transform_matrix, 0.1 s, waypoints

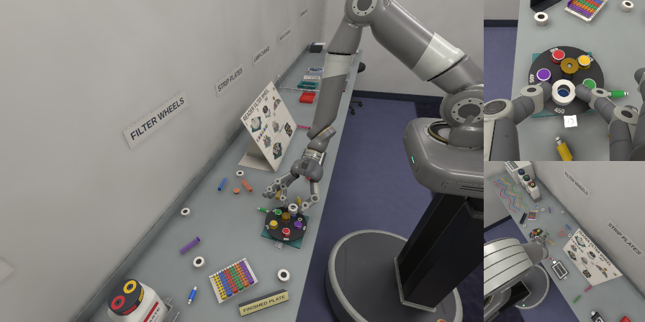R 491 178 73, 21 73 -65, 97 -24 5, 31, tips 0 -29 175, 30 101 173, 0 25 178, -30 101 173. Camera 431 757 744, 30 -72 -62, -95 -31 -9
matrix: 0.124 0.969 0.214 0.491 0.643 -0.243 0.727 0.178 0.756 0.047 -0.653 0.073; gripper: 0.031; thumb: 0.000 -0.029 0.175; index: 0.030 0.101 0.173; middle: 0.000 0.025 0.178; ring: -0.030 0.101 0.173

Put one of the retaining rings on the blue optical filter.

matrix: 0.125 0.969 0.214 0.491 0.643 -0.243 0.726 0.179 0.756 0.047 -0.653 0.065; gripper: 0.016; thumb: 0.000 -0.024 0.174; index: 0.030 0.102 0.172; middle: 0.000 0.019 0.176
